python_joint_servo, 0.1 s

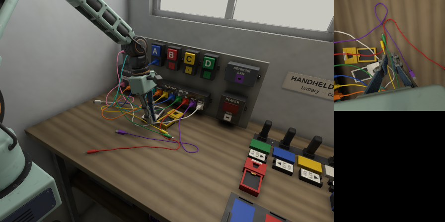R joints -40 49 -45 103 27 41 69, 531 -17 872, 3 -26 -97, -99 -11 0, 14. Torso joints 365. Base. Camera -10 -394 1307, 75 42 -52, 53 -84 8
arm.servo_j([-0.695, 0.860, -0.794, 1.797, 0.476, 0.718, 1.199])
arm.gripper.move(0.014)
torso.move(0.365)
base.move(0.000, 0.000, 0.000)

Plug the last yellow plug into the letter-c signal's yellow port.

arm.servo_j([-0.696, 0.875, -0.794, 1.783, 0.490, 0.734, 1.232])
